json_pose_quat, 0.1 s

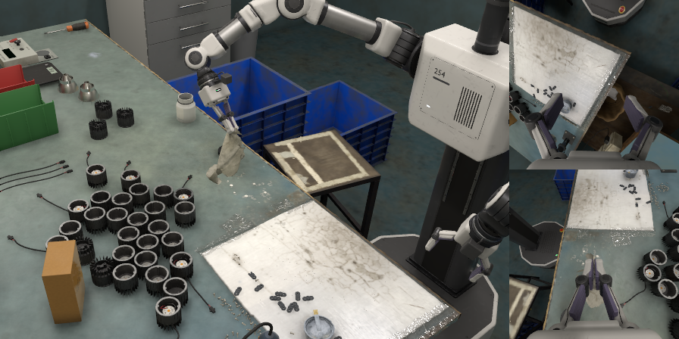R 608 -386 200, -7 70 -71, 100 9 0, 2. L 538 325 210, 0 -34 -94, -34 88 -32, 96. Camera 1404 721 1060, -50 -63 -59, -80 60 4
{"right": {"position": [0.608, -0.386, 0.200], "rotation": [0.283, -0.624, -0.681, -0.257], "gripper": 0.002}, "left": {"position": [0.538, 0.325, 0.210], "rotation": [0.029, 0.171, -0.970, 0.169], "gripper": 0.096}}

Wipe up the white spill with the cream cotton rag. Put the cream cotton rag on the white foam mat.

{"right": {"position": [0.608, -0.360, 0.173], "rotation": [0.282, -0.624, -0.681, -0.258], "gripper": 0.001}, "left": {"rotation": [0.029, 0.171, -0.970, 0.170]}}
